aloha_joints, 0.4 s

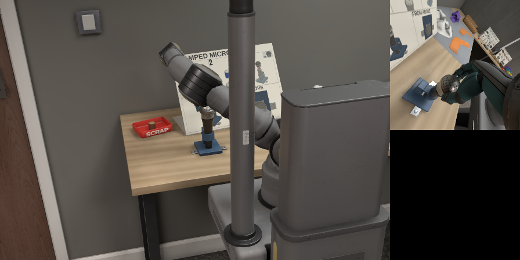R joints 103 -54 101 83 16 89 96, 458 115 160, 1 0 -100, -9 -100 0, 44, tips 13 10 105, 18 67 105, 3 66 105. Torso joints 480. Base. Camera -868 413 706, 89 -17 -42, -21 -98 -5
[1.802, -0.937, 1.759, 1.449, 0.275, 1.545, 1.678, 0.55, 0.013, 0.010, 0.105, 0.018, 0.067, 0.105, 0.003, 0.066, 0.105, 0.480, 0.000, 0.000, 0.000]

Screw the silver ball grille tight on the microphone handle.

[2.059, -1.047, 1.807, 1.164, 0.438, 1.916, 2.043, 0.36, 0.015, 0.033, 0.101, 0.017, 0.051, 0.102, 0.003, 0.059, 0.104, 0.481, 0.000, 0.000, 0.000]
